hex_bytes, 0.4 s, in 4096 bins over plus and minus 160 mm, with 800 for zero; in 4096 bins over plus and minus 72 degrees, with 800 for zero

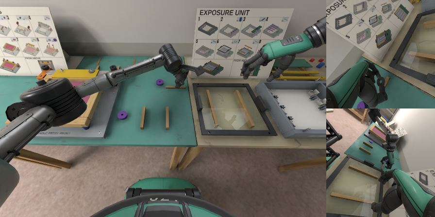R 338 282 337, 0 100 0, -96 0 26, 63, tips 15 8 124, 24 86 126, 6 86 126, -10 40 66, -21 39 59. L 88 415 439, 0 100 0, -51 0 -86, 11, tips 18 -28 107, 18 -64 108, 6 -44 65, -10 -41 58, -22 -41 53. Base. Head 0 46. Camera 440, 0 82 57, 100 0 0

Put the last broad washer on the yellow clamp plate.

80080080080080080057A800800800800800800800800800800800800800800800566954585800800800FFF800800800800800800800800800800800800800800800800800800800800
